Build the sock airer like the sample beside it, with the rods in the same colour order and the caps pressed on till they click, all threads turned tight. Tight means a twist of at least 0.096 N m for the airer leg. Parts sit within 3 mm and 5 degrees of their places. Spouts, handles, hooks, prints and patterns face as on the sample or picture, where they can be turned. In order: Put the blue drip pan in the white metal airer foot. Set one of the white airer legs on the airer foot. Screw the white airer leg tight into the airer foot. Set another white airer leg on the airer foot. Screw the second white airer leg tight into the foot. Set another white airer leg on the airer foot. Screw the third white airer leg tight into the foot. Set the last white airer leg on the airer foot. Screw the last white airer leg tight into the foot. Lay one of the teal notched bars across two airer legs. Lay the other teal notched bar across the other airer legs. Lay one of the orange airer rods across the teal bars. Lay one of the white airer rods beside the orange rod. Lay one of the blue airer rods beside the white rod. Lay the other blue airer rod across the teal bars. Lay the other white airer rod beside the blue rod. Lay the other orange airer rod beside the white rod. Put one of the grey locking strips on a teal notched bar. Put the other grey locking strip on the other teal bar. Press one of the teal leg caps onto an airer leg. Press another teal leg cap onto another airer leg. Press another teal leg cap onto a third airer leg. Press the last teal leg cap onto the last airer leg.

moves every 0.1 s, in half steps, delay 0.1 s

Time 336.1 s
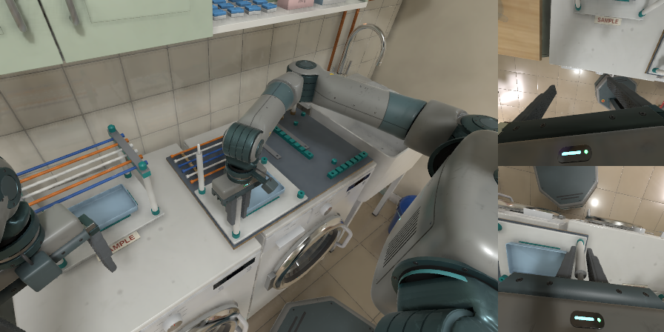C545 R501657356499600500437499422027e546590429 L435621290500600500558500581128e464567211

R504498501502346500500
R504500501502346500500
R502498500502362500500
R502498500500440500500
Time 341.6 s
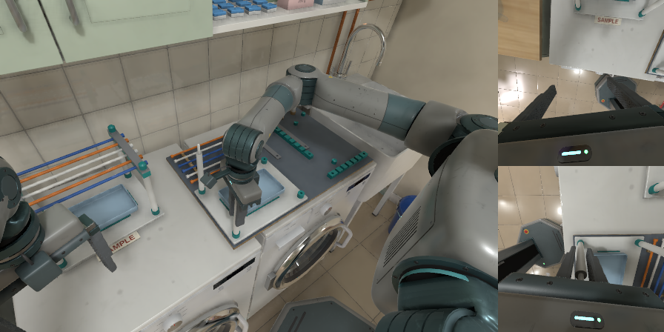C545 R501657356499600500437499577027e546592429 L435621290500600500558500581128e465567211

R504498501500346500500
R504498501502346500500
R502498500502346500500
R502498500502346500500
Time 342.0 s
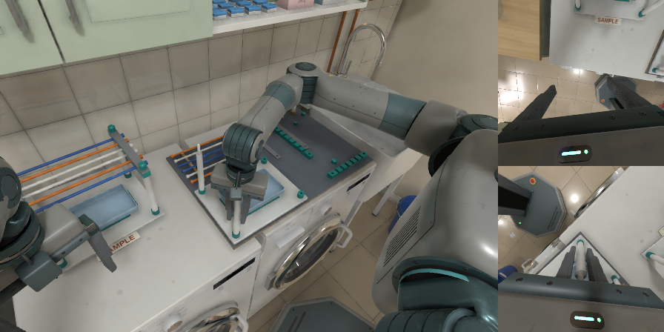C545 R501657356499600500400499505027e546591429 L435621290500600500558500581128e465567211

R502498500502346500500
R502498500502348500500e500490500
R504498501502348500500 Le497502505
R504498501502348500500
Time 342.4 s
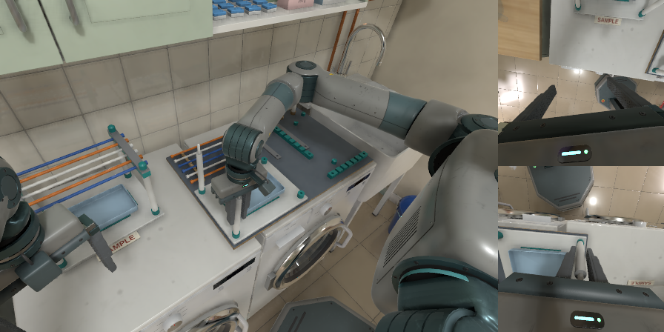C545 R501657356499600500429499429027e546589429 L435621290500600500558500581128e465566211

R504500501502346500500
R502498500502346500500
R502498500502362500500e498486500
R504498501500440500500 Le499496504
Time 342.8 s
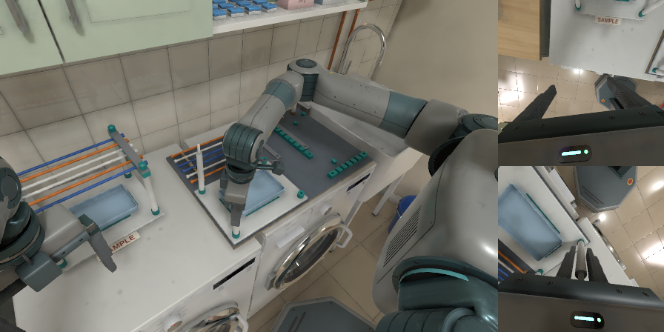C545 R501657356499600500505500400027e546588429 L435621290500600500558500581128e464567211

R504498499500530500487
R502496499498602500500
R502500500498636500500
R502500500498648500495
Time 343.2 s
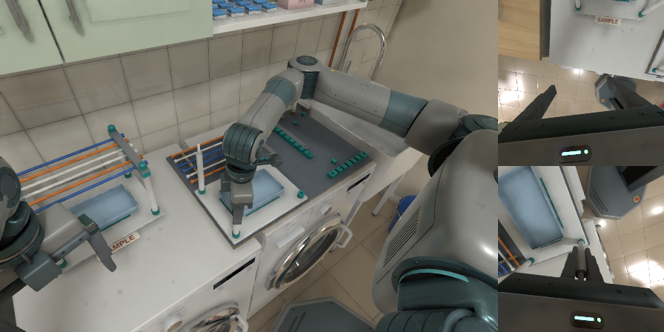C545 R501657356499600500494500400017e546587429 L435621290500600500558500581128e465566211

R502500499498652500500
R502500499498652501500
R502500499496652501500
R502500499496652501500
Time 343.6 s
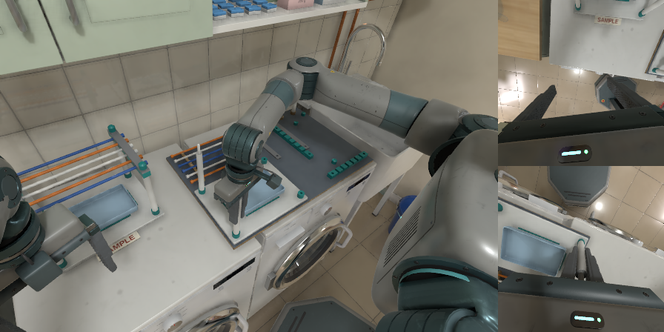C545 R501657357499600501423500437017e546588429 L435621290500600500558500581128e465566211

R502500499496654501500
R501500496496654501500
R501500496495654503500
R501500496497654503500
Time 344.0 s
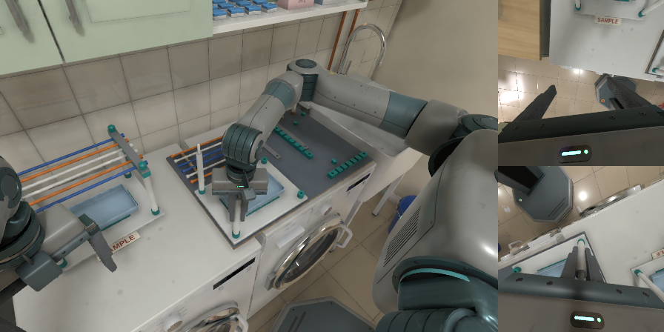C545 R502657357500600501401500515017e545590429 L435621290500600500558500581128e465566211

R499500498497654503500
R499500498497654503500
R499500498497652505500
R499500498497652505500
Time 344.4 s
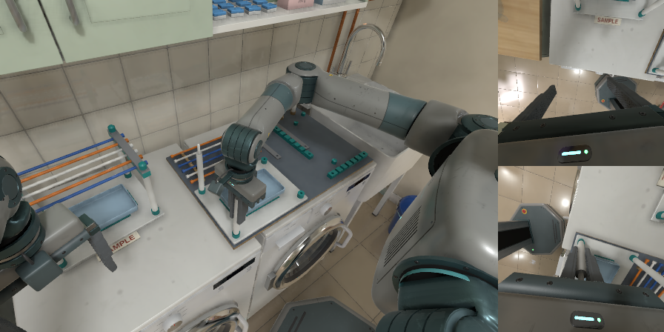C545 R502657356501600501445500583017e545591428 L435621290500600500558500581128e465566211

R498500500499652506500
R498500500499654504500
R498500500499654504500
R498500500499654504500
